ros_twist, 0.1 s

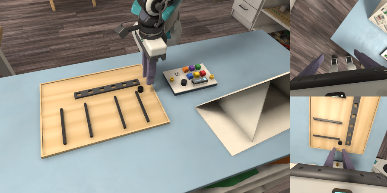R 158 -574 71, 0 1 -100, -68 73 0, 27. L 441 0 234, 0 0 -100, 0 -100 0, 128. Base. Camera 342 -1037 552, -25 60 -76, 91 41 3

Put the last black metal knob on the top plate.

right_twist: {linear: {x: -0.043, y: -0.036, z: -0.057}, angular: {x: 0.00, y: 0.00, z: 0.00}}
right_gripper: {position: 0.027}
left_twist: {linear: {x: 0.000, y: 0.000, z: 0.000}, angular: {x: 0.00, y: 0.00, z: 0.00}}
left_gripper: {position: 0.128}
cmd_vel: {linear: {x: 0.000, y: 0.000}, angular: {z: 0.00}}
